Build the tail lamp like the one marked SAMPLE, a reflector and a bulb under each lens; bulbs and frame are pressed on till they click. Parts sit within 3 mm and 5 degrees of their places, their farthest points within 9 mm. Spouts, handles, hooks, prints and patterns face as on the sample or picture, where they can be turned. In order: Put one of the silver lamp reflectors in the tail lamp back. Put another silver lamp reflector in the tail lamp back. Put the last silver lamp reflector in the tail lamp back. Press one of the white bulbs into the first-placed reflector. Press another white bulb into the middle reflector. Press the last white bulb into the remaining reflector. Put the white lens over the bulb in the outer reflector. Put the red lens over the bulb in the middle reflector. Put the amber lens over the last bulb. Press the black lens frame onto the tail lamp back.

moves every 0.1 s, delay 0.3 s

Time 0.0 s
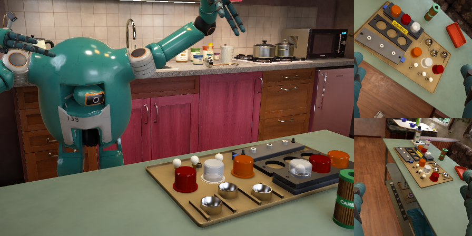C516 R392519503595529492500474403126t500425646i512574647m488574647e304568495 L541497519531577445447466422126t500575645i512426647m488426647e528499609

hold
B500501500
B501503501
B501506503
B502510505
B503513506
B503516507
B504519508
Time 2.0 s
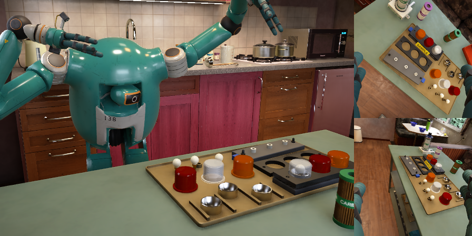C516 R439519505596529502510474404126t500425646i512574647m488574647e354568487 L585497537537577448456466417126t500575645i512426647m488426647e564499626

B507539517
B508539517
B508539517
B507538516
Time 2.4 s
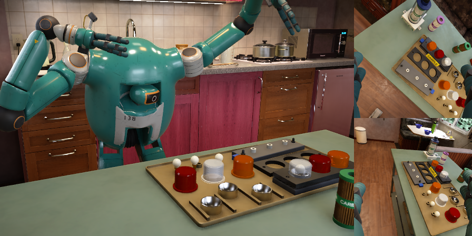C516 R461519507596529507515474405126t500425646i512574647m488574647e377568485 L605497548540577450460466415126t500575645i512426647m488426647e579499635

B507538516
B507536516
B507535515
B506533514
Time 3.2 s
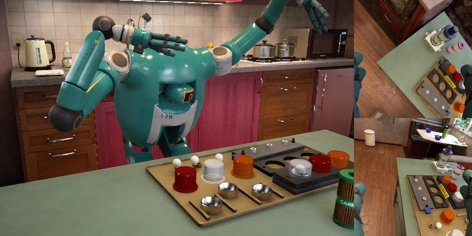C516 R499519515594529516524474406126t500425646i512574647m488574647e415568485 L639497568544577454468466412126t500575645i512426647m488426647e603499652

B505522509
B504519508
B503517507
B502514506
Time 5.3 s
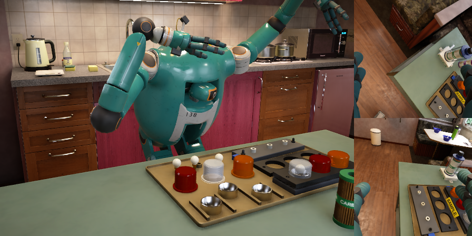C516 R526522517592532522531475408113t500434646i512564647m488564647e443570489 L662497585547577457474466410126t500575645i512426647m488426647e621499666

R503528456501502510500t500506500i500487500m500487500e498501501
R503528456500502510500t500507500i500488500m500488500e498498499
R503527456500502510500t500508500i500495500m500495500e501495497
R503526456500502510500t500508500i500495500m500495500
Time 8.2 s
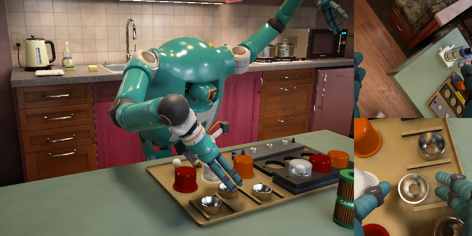C516 R529595432557580520533500405060t500461646i512538647m488538647e459566484 L662497585547577457474466410126t500575645i512426647m488426647e621499666

R500503500t500505500i500495500m500495500
Rt500506500i500495500m500495500
Rt500506500i500495500m500495500
Rt500501500i500495500m500499500
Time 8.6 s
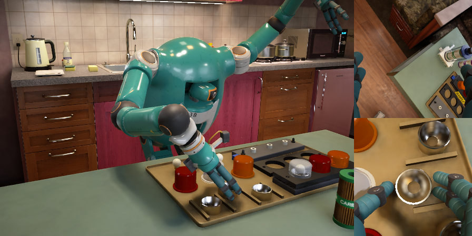C516 R529598432557580520532501405051t500466646i512534647m488534647e460567484 L662497585547577457474466410126t500575645i512426647m488426647e621499666

R500500500t500503499i500498499m500498499
Rt500508498i500495499m500494499
Rt500513496i500493498m500491498
R500499500i500492498
R500493500t500512497i500491498m500491498
R501484501m500490498
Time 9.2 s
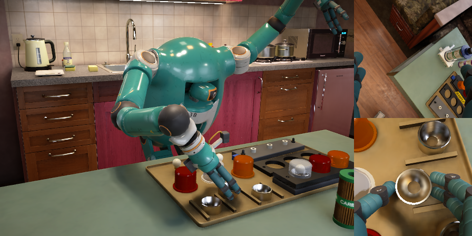C516 R529599432557580520532501405045t500469646i512530647m488531647e460567484 L662497585547577457474466410126t500575645i512426647m488426647e621499666

R505474507
R511468515500501500500
R520473527500503500500
R528481537500504500500
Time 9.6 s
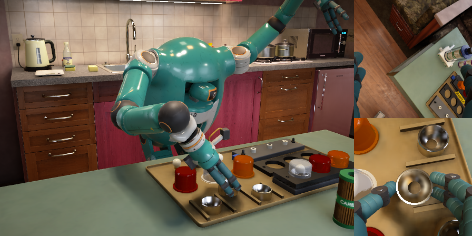C516 R529595432557580520532501405043t500470645i512530647m488531647e460566484 L662497585547577457474466410126t500575645i512426647m488426647e621499666

R532491543501504500500
R534497545501503500500
R534500546500503500500
R534499546500504499500
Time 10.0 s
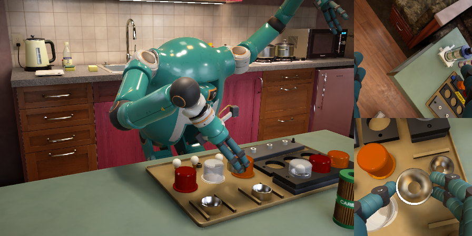C516 R539583445557580517528500404043t500470645i512530647m488531647e459569485 L662497585547577457474466410126t500575645i512426647m488426647e621499666

R534500545501504499500
R534500545501504500500
R535499545500504500500
R535499545500504499500
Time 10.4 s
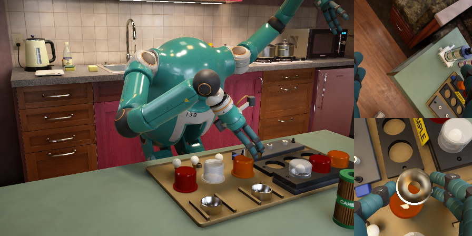C516 R552583463558580514523500403043t500470645i512530647m488531647e462574487 L662497585547577457474466410126t500575645i512426647m488426647e621499666

R534500545501504499500
R533500545501504500500
R534499546500504500500
R534500545500504500500
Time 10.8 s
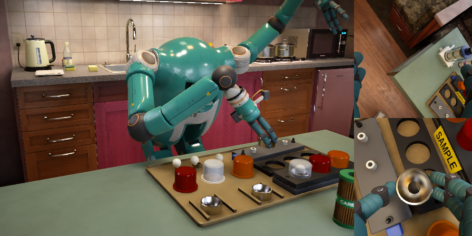C516 R567583482559580510517500401043t500470645i512530647m488531647e472578490 L662497585547577457474466410126t500575645i512426647m488426647e621499666

R532504542500504500500
R528507538500504500500
R519510526500503499500
R510511512500502499500
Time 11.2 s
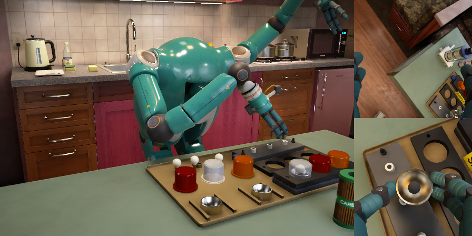C516 R584583504560580506509501400043t500470645i512530647m488531647e491580495 L662497585547577457474466410126t500575645i512426647m488426647e621499666

R503508504
hold
hold
hold
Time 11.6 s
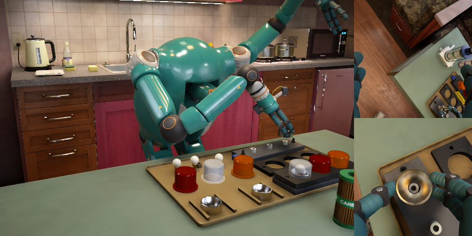C516 R591587514560580503505500400043t500470645i512530647m488531647e496582499 L662497585547577457474466410126t500575645i512426647m488426647e621499666

R500505499
R501509499
R501511499
R500511500
R500511500
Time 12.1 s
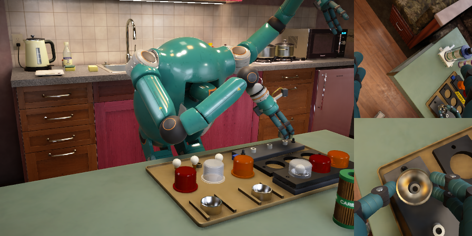C516 R591589514560580503505500400043t500470645i512530647m488531647e495584500 L662497585547577457474466410126t500575645i512426647m488426647e621499666

R500509500t500508499i500493499m500493499e496502499
R500505500t500503500i500498500m500497500
R500502500t500499500i500501500m500501500
Rt500498500i500502500m500502500
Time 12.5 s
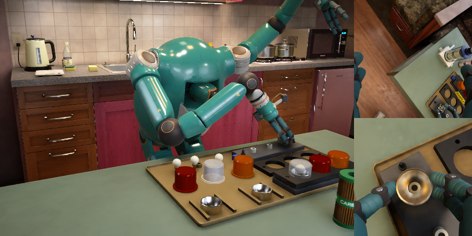C516 R592593514560580504505500400043t500470645i512530647m488531647e494585501 L662497585547577457474466410126t500575645i512426647m488426647e621499666

Rt500497500i500504500m500504500
Rt500496500i500504500m500504500
Rt500493500i500506500m500506500
Rm500506500
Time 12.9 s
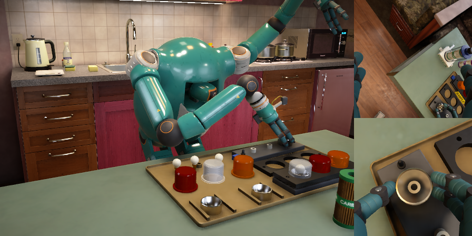C516 R592595514560580503505500400047t500468646i512532647m488532647e493585500 L662497585547577457474466410126t500575645i512426647m488426647e621499666

Rm500506500
R500494500m500505500
R499487499499501500500
R494479493499505500500m500499500
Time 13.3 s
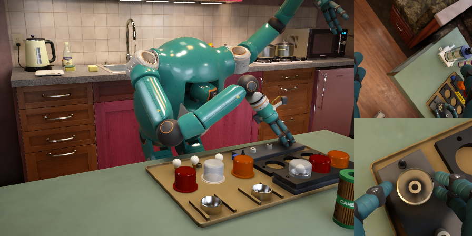C516 R592595514560580503505500400058t500462646i512537647m488537647e493586500 L662497585547577457474466410126t500575645i512426647m488426647e621499666

R488475485500509500500
R482478477500514500500m500497500
R477486471500517500500
R476494469500519500500
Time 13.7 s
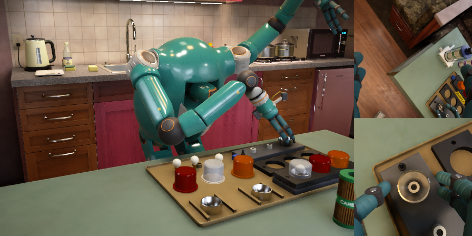C516 R591590512560580501502499400062t500461646i512538647m488541647e494583499 L662497585547577457474466410126t500575645i512426647m488426647e621500666

R476499468500519500500
R476500469500519500500
R476500469500519500500e483499495
R477500469500519500500
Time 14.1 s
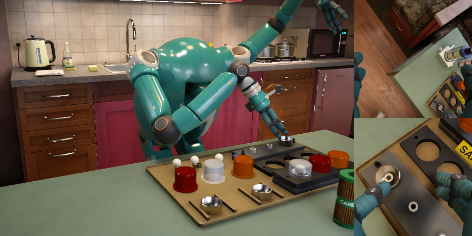C516 R581583500559580486478500402060t500461646i512538647m488538647e489582496 L662497585547577457474466410126t500575645i512426647m488426647e621500666

R477501468500519501500
R477501469500519501500
R477500469500519500500
R476501469500519500500
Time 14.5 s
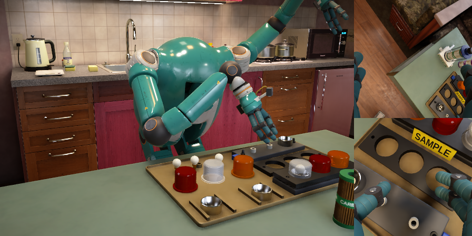C516 R571583486553579470451500413060t500461646i512538647m488538647e482582494 L662497585547577457474466410126t500575645i512426647m488426647e621499666

R476501469500519500500e489497496
R477500468500519500500e490496495
R477500468499519500500e492496496
R478501469499518500500e493496497
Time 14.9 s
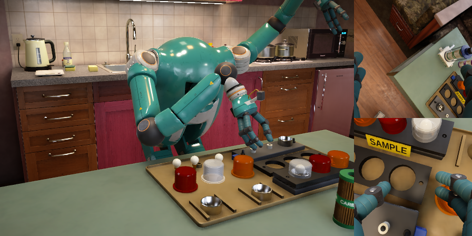C516 R560583472542580457429500430060t500461646i512538647m488538647e477582493 L662497585547577457474466410126t500575645i512426647m488426647e621499666

R477500468500519500500
R477500468500519500500
R477500468500519500500
R477500469500519500500
